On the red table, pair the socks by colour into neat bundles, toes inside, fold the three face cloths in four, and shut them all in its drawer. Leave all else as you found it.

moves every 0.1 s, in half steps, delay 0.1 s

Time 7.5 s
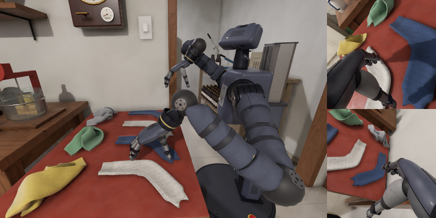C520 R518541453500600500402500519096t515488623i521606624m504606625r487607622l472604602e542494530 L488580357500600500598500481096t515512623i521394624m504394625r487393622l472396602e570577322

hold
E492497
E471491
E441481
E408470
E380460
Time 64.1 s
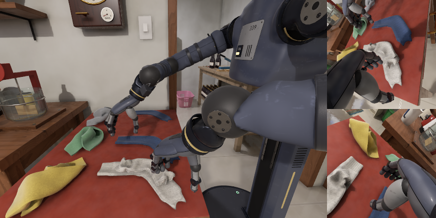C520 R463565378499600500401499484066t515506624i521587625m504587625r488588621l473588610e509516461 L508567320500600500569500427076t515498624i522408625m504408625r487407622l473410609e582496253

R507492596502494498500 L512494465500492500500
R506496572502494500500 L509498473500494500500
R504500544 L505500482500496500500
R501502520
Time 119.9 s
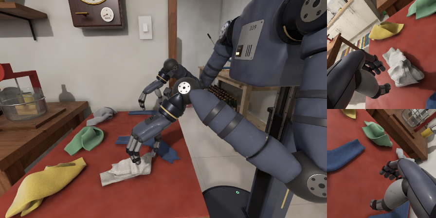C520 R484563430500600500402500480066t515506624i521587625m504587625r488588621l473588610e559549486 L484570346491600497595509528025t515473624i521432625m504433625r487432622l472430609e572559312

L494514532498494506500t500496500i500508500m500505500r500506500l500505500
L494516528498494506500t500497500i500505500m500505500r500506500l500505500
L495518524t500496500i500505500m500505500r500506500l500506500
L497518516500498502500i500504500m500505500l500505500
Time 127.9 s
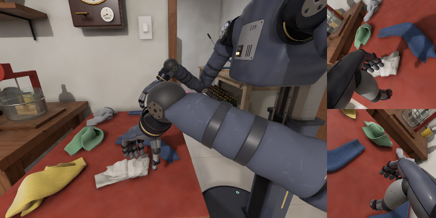C520 R484563430500600500402500480066t515506624i521587625m504587625r488588621l473588610e559549486 L487568337499600501559501419059t514490624i521416626m504416625r487416622l472414609e565534274

L502500494500512498500
L502500498500506500500
hold
hold
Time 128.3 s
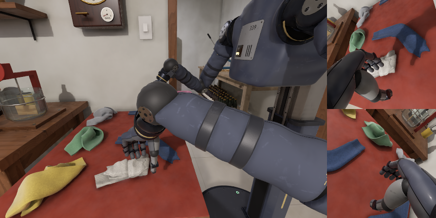C520 R484563430500600500402500480066t515506624i521587625m504587625r488588621l473588610e559549486 L487568336500600501552501414059t514490624i521416626m504416625r487415622l472413609e564533274

hold
Lt501501500i500498500
Lt501506501i499493501m500511496r500506498l501502500
Lt500513501i496486500m501530480r501524489l503518499
Lt500518499i495484499m502537462r502542467l506541486
Lt500516498i495486497m502527459r503537453l506545462
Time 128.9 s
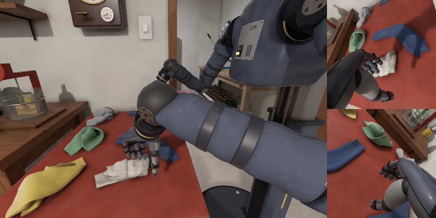C520 R484563430500600500402500480066t515506624i521587625m504587625r488588621l473588610e559549486 L487568336500600501552501415064t515503625i518402626m505445606r488441610l475434608e564533274

Lr502518459l503527454
Li499497499r501504477l501507466
Lm500501494r500500492l500498488
Lm500500495r500500497l501500498
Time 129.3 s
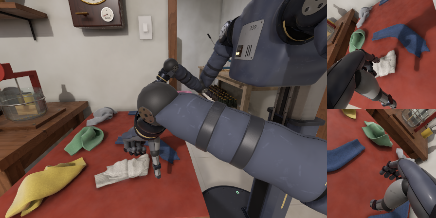C520 R484563430500600500402500480066t515506624i521587625m504587625r488588621l473588610e559549486 L487568336500600501552501415071t515512623i515396624m506457578r490460568l479461562e564534274

Lr500500498l500500498
Ll500500498
L500500500500502500500t500498501i500501501r500500499l500500498
L498500504500504500500
L495502510504510502500t500494501i500504501
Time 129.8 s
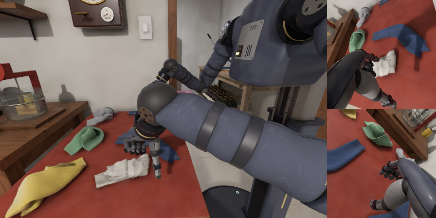C520 R484563430500600500402500480066t515506624i521587625m504587625r488588621l473588610e559549486 L487568336500600501551501414071t515512623i515396624m506456574r490460566l479461560e564534274

L491504519506518504500t500496501i500505501
L489504523508522504500t500494502i500510502m500500499r500500499l500500499
L487506525510524505500t500497501i500506501m501500500r500499500
L487512523510524505500t500490500i500505500
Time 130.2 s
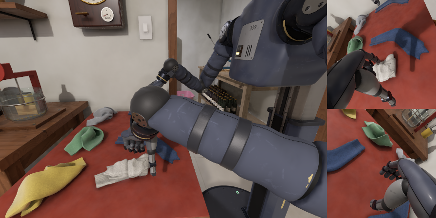C520 R484563430500600500402500480066t515506624i521587625m504587625r488588621l473588610e559549486 L485569340498600506539506408061t515506625i515403626m506456574r490460566l478461560e560535277

L489514523510520503500i500503499
L491516519508516502500i500503500
L491516517508514502500t500501499i500505500m499500500
L491518515508512504500t500497499i500505500
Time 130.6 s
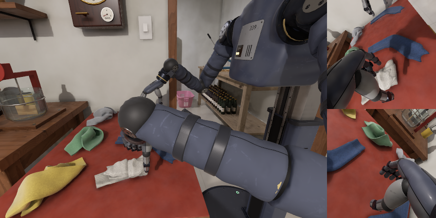C520 R484563430500600500402500480066t515506624i521587625m504587625r488588621l473588610e559549486 L483572345497599513526513404050t515497625i515408625m507456574r490459566l478461559e557538281

L493522512508508504500t500497500
L494528508506506502500t500498500
L496530506t500499500
L498528504
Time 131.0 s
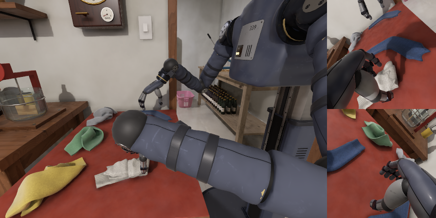C520 R484563430500600500402500480066t515506624i521587625m504587625r488588621l473588610e559549486 L481577347496598518520519404045t515495624i515412625m506456574r490459566l478461559e556540284

L500524502
L502518502
L500514500
L500508500
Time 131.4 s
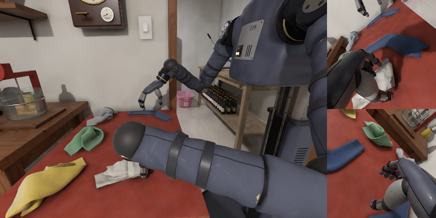C520 R484563430500600500402500480066t515506624i521587625m504587625r488588621l473588610e559549486 L481582348496598518520518404045t515494624i515412625m506456574r490459566l478461559e557541285

hold
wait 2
Lt500498500i500503500
Lt500493500i500508500m500500498r500500498l501500499
Lt500498500i500502500m501500500r500501500l501500500
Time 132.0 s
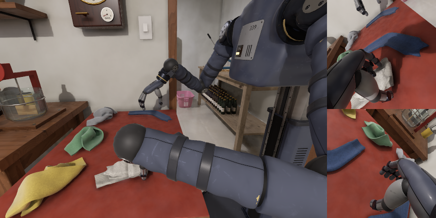C520 R484563430500600500402500480066t515506624i521587625m504587625r488588621l473588610e559549486 L481582348496598518520518404043t515493624i515414625m506456574r490459566l478461559e557541285

hold
Lt500499500i500499500m500500501r500500501l500500501
Li500501500
Lt500499500
Lt500495500i500506500m500500499r500500498l500500499
Lt500497500i500503500m500500501r499500500l501500500
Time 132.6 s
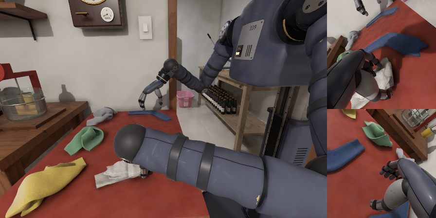C520 R484563430500600500402500480066t515506624i521587625m504587625r488588621l473588610e559549486 L481582348496598518520518404038t515489624i515417625m506456574r490460566l479461560e557541285

Lt500496500i500504500m500500499r500500499l500500499
Lt499500500i500499500m500500501r500500501l500500501
hold
Lt500499500i500502500
Lt500494500i500507500m500500498r500500498l500500498
Lt501498500i500502500m500500499r500500499l501500500
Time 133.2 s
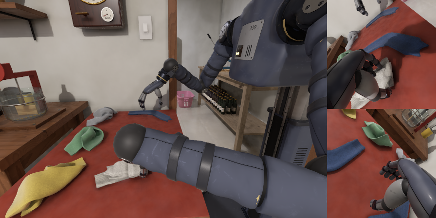C520 R484563430500600500402500480066t515506624i521587625m504587625r488588621l473588610e559549486 L481582348496598518520518404032t515486624i515421625m506456575r490460566l479461560e557541285

Lt500493499i500506499m500500498r500500498l501500498
Lt500499500i500502500m500500501r500500501l500500501
Lt500495499i500506499m500500499r500500499l500500499
Lt500495500i500506500m500500497r500500497l500500498
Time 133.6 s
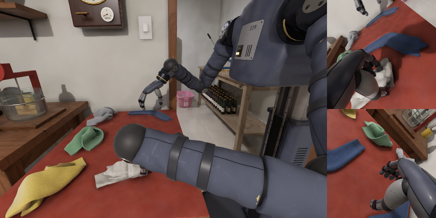C520 R484563430500600500402500480066t515506624i521587625m504587625r488588621l473588610e559549486 L481582348496598518520518404024t515481624i515426625m506457573r490460565l479461559e557541285

Lt500496500i500504500r500500497
Lt500495500i500505500m500500497r500500497l501499497
Lm500500497r500499497
Lt500495499i500505499m500500497l501499498
